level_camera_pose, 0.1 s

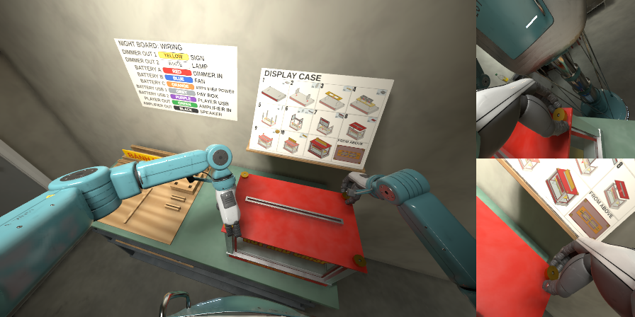R 383 516 336, 0 100 -1, 23 1 97, 28, tips 15 23 124, 21 68 125, 4 65 125. L -29 514 229, -1 100 1, -40 -1 92, 29, tips 15 -24 125, 22 -68 126, 5 -68 125. Base. Head 0 45. Camera 804, 0 70 71, 100 0 0
R596629334500600499523501597028t500500500i500500500m500500500 L493628307499600501460499592029t500500500i500500500m500500500 B500500500 E500500

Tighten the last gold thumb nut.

R596629334500600499476501597036t500497500i500502500m500506500 L493628307500600500423500564037t501505499i500496500m500496500 E501500
